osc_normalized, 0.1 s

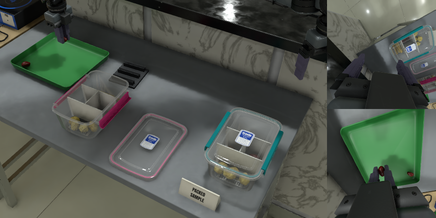R -233 -141 909, 0 1 -100, 57 -82 -1, 18. L 445 458 1100, 0 0 -100, 0 -100 0, 94. Base. Camera 1132 -232 1778, -68 25 -69, 34 94 1

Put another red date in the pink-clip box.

[0.155, 0.029, 0.027, -0.002, -0.004, 0.187, 0.65, 0.000, 0.000, 0.000, 0.000, 0.000, 0.000, -1.00, 0.000, 0.000, 0.000]
